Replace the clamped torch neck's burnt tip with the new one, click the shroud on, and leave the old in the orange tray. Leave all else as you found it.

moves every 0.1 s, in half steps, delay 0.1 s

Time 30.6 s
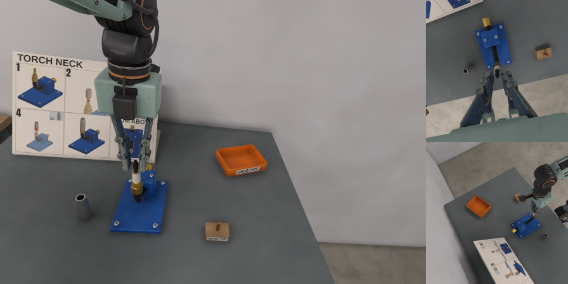C536 R471586345500600500600500499020e452493262

hold
hold
R500500500500500500480
hold
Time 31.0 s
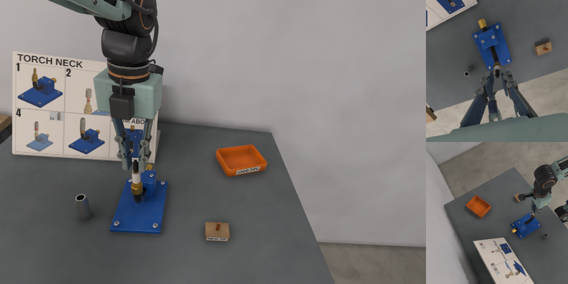C536 R471586345500600500600500495020e452493262

hold
hold
hold
hold
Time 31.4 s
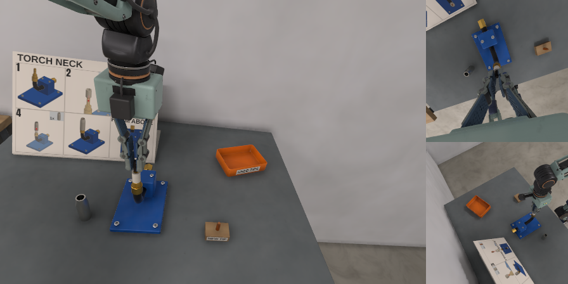C536 R471586345500600500600500494009e452493262

R498500500500474500500
R498500500500428500500e521496497
R498500500500398502500
R498500500500388502500
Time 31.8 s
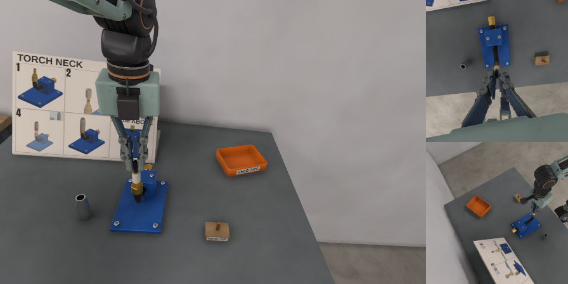C536 R471586345500600500595499530008e453493262

R498500500500388502500
R498500500498386502500
R498498500498386502500
R498498500500388502500
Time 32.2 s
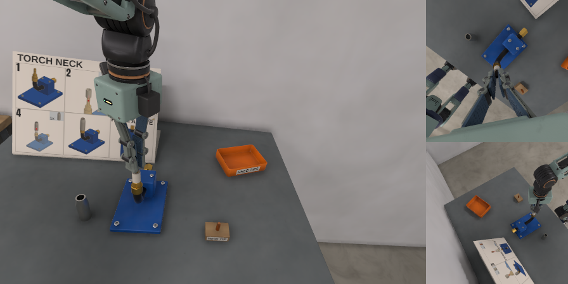C536 R471586345501600500539500592008e458493261

R498498500500388502500
R498498500498388502500
R498498500498388502500
R498498500500386502500
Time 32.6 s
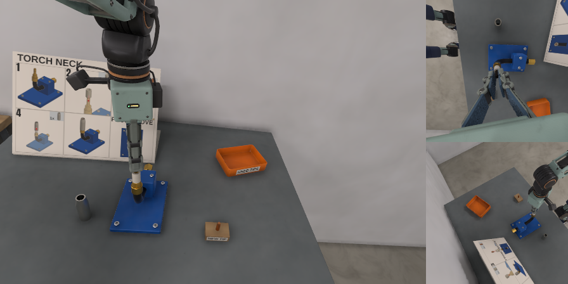C536 R471586345501600500456500590008e462493260

R498498500500388502500e527504496
R498498500498388502500
R498498500498388502500
R496498499500390502500
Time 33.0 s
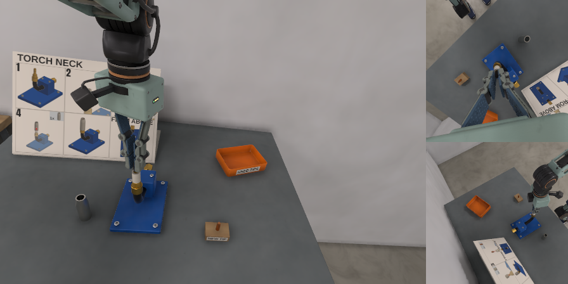C536 R471586345500600500403500525008e467494260

R498498500500388502500
R498498500500388502500
R498498500500386502500
R498498500500386502500e531508499
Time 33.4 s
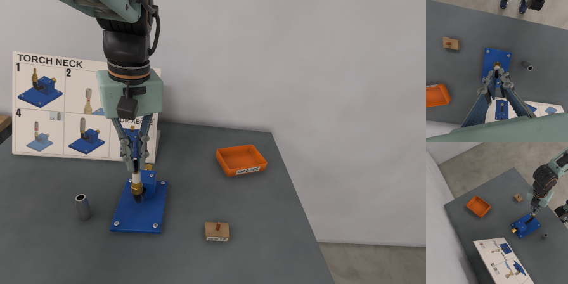C536 R471586345500600500418500443008e472494259

R498498500500388502500
R498498500500388502500
R498498500500388500500
R498498500500388500500
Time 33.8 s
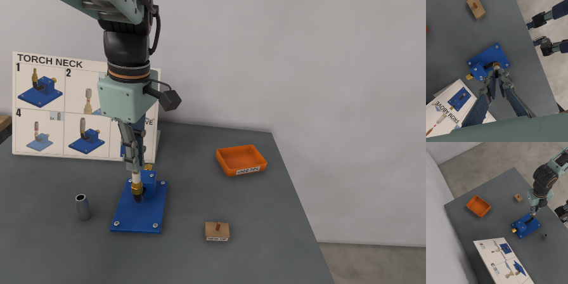C536 R471586344500600500490500401008e478496259

R498498502498388502500
R498498502498388502500e534518503
R496498501500388502500
R496498501500386502500
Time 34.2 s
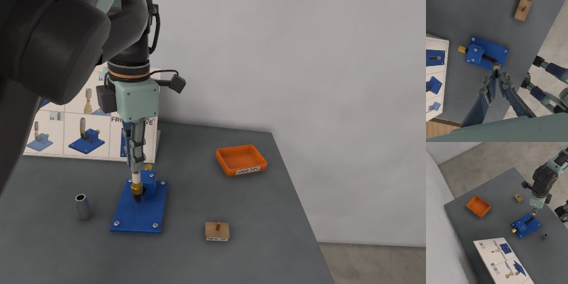C536 R471586344500600500569499427008e484499259

R496498501500388502500
R496498501500388502500
R496498501500414502500
R496498501500458502500
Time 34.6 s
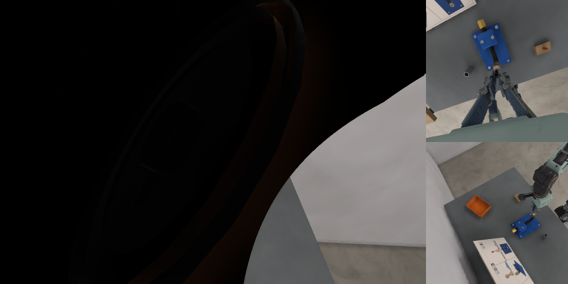C536 R471586344501600500600499502008e490502260

R496498501502490502500
hold
hold
R496498501500500500514
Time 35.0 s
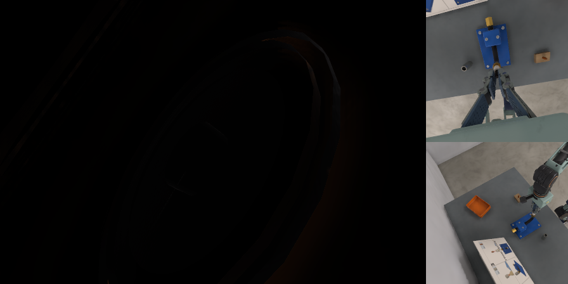C536 R471586344500600500599500513008e491503259

R496498501500500500511
hold
hold
hold
hold
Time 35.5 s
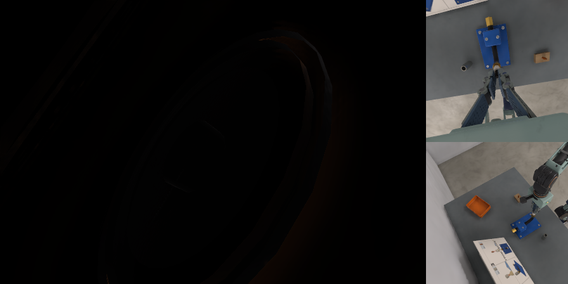C536 R471586344501600500599499513008e491503260

hold
R502500500
R502500500500528500500
R500502500500572500500e488492498
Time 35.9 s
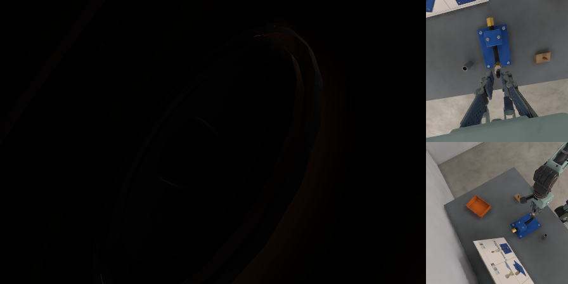C536 R471586345500600500599500513020e491503260

R500500500500602500500
R500500500500612500500
R500500500500612500500
R500500498500612500500
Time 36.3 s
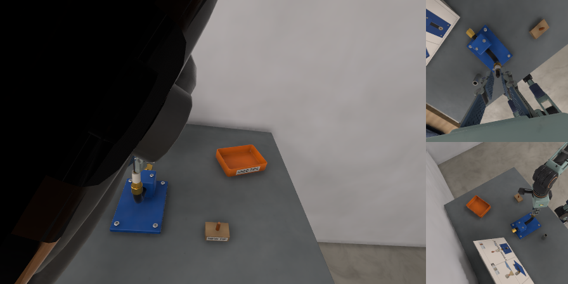C536 R471586345500600500585500447020e486500259

R502500500500612498500
R500500500500612498500
R500500500500612498500
R500500498500614500500
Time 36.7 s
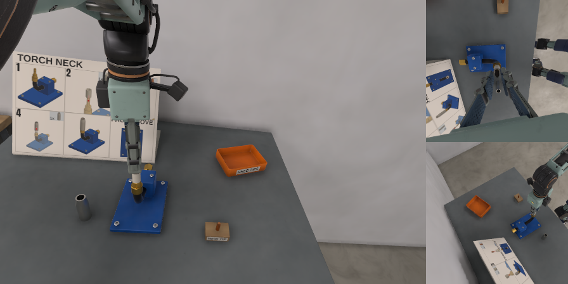C536 R471586345500600500516500401020e480497259

R500500500500612500500e480492499
R500500500500612498500
R500500500500612498500
R500500500500614500500
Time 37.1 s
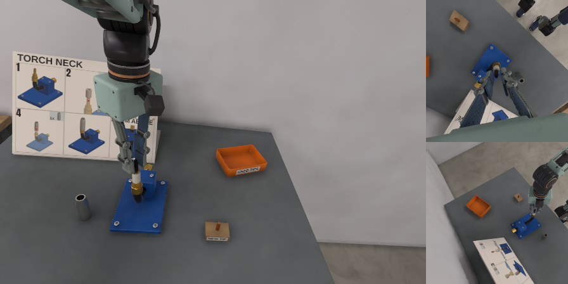C536 R471586344500600500435500424020e474495259

R502500500500614500500
R500500500500612498500
R498500500500612498500
R500500500500614498500e484498499
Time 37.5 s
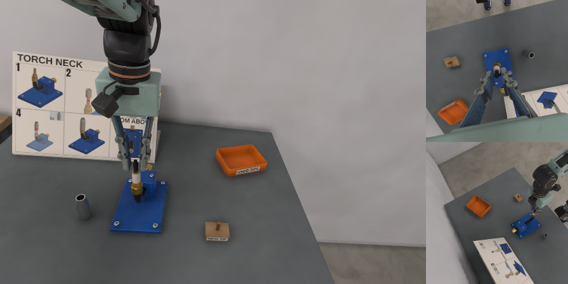C536 R471586345500600500400500500020e469494260

R502500500500612500500
R502500500500610500500
R500500500500612498500
R498500500500612498500
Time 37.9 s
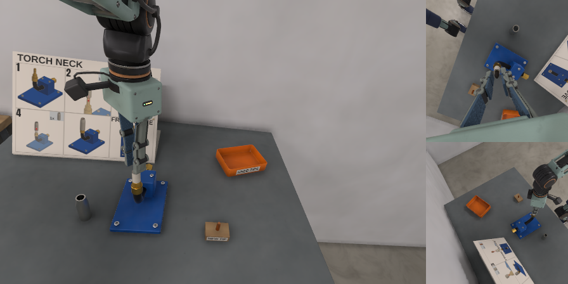C536 R471586345500600500435500576020e465493260

R500502498502614498500
R500502498502614498500
R500500500500612500500
R500498502500612500500
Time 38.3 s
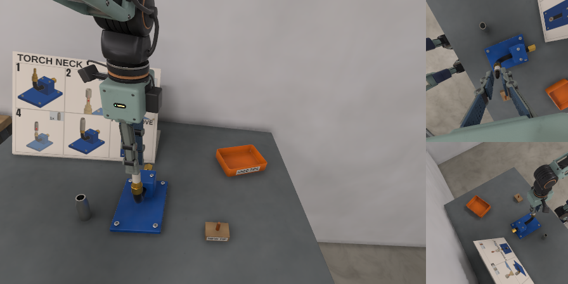C536 R471586344500600500516500599020e459493260

R502500500500614498500
R500500500500612498500e486500502
R500500500500612500500
R502500500500614500500
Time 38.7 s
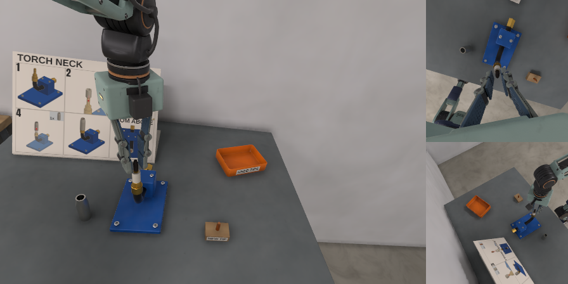C536 R471586344500600500585500553020e455493261

R500502500500586498500
R498502500500540498500
R500500500
hold
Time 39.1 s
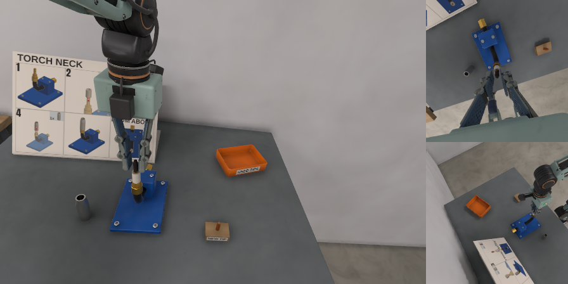C536 R471586344500600500600500494020e452493262

hold
R500500500500498500480
hold
R500500500500500500500
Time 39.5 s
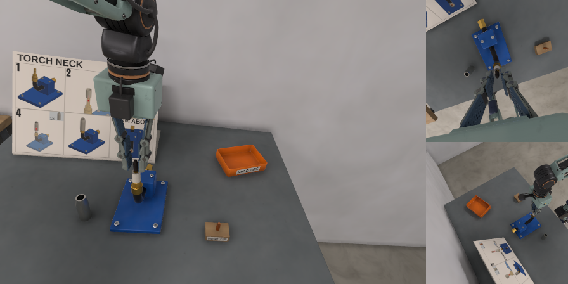C536 R471586345500600500600500494019e452493262

hold
hold
hold
R498500500500474500500
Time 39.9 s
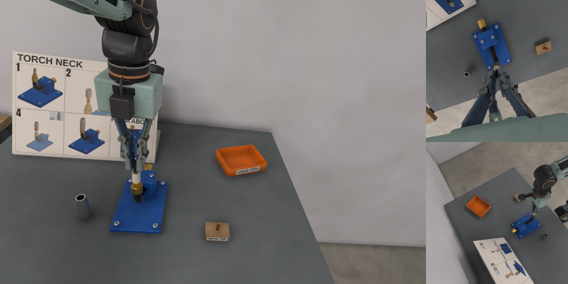C536 R471586345500600500600500494008e452493262

R498500500500428502500
R498500500500398502500
R498500500500388502500
R498500500500388502500
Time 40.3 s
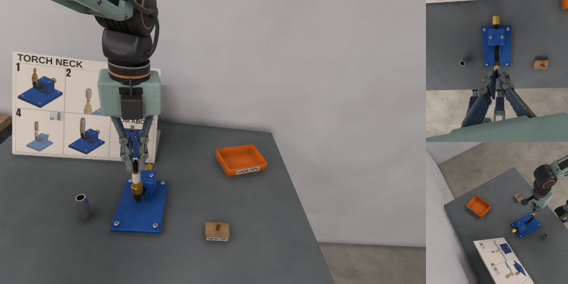C536 R471586345500600500592500539008e454493261

R498500500500390502500
R498500500500388502500
R498500500498386502500
R498500500498386502500e529502499
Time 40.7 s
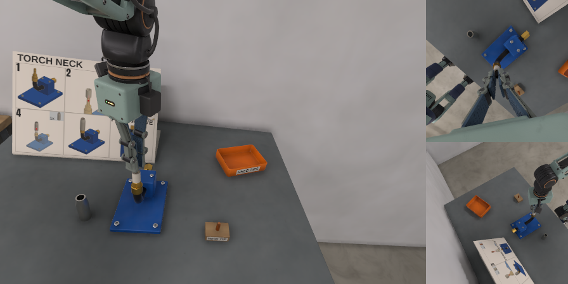C536 R471586345500600501531499595008e458493260

R498500500498388502500
R498500500498388502500
R496500499498390502500
R496500499500388502500
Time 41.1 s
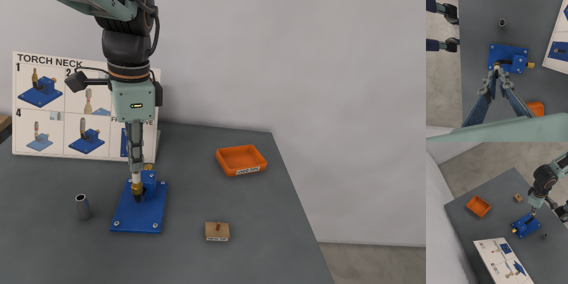C536 R471586345501600500448500585008e464493260

R496500499500388502500
R498498500498386502500
R498498500498386502500
R498498500500390502500
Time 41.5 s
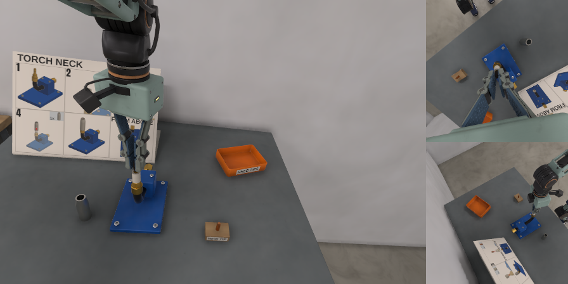C536 R471586345500600500401500515008e468494260

R496498499500388502500e529506497
R498498500500388502500
R498498500500386502500
R498498500498388502500
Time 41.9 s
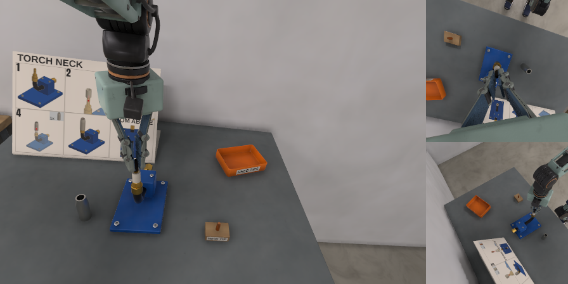C536 R471586345500600500424500435008e473495259

R498498500498388502500
R498498500500388502500
R498498500500388502500
R498498500500386500500e533514499
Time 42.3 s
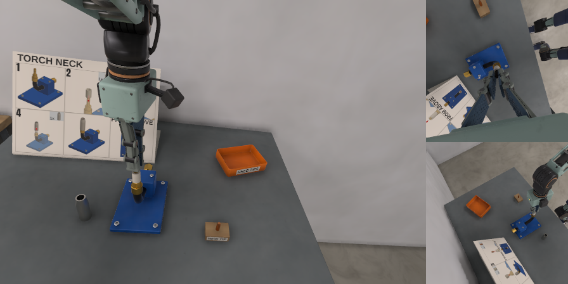C536 R471586344500600500499500400008e479496259

R498498502500388502500
R498496502500388502500
R498494502500386502500
R496492501500388502500
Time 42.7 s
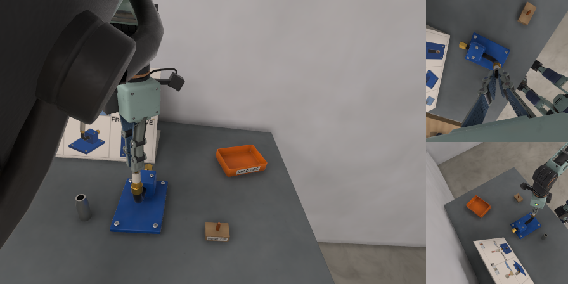C536 R471586344500600499576499435008e485500259

R498494502500388502500
R500498502500414500500
R502500500500460500500
R500500500500490500500
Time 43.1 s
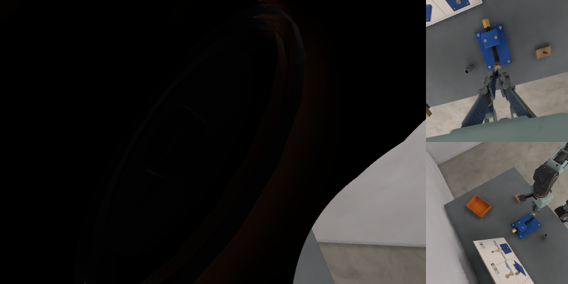C536 R471585345500600500600500507008e490503260

hold
hold
R502496498
R500490498
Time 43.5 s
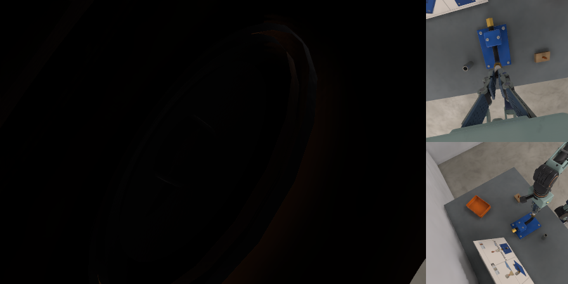C536 R471585345500600500599500512008e491503260

R500480500
R500476500
R500476500
R500480500
